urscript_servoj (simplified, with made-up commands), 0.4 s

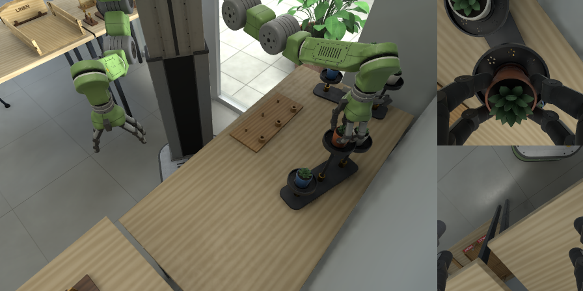R joints 9 -37 69 85 108 162 8, 387 -246 241, 0 0 -100, 0 100 0, 126, tips 18 -74 147, 18 74 147, -18 74 147, -18 -74 147. L joints 26 20 55 34 127 139 -89, 558 430 282, 0 0 -100, 99 -17 0, 35, tips 19 26 146, 18 -25 146, -18 -23 146, -18 24 146. Torso joints 834. Base. Camera 1015 -47 930, -61 12 -79, 22 97 -2
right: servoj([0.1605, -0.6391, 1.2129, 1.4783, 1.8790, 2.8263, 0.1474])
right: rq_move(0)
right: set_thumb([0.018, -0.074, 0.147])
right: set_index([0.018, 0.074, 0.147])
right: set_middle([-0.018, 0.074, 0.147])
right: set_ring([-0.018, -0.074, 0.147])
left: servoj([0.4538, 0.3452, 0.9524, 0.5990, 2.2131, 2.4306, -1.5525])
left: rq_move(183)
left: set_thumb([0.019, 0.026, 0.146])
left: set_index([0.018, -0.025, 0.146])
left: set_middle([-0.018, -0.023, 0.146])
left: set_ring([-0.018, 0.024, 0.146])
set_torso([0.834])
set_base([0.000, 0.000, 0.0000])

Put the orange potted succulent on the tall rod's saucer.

right: servoj([0.1597, -0.6371, 1.2129, 1.4760, 1.8785, 2.8266, 0.1479])
left: servoj([0.4547, 0.3479, 0.9452, 0.6007, 2.2176, 2.4235, -1.5484])
left: rq_move(176)
left: set_thumb([0.019, 0.029, 0.147])
left: set_index([0.018, -0.028, 0.147])
left: set_middle([-0.018, -0.025, 0.146])
left: set_ring([-0.018, 0.027, 0.147])
set_base([0.000, 0.000, 0.0002])
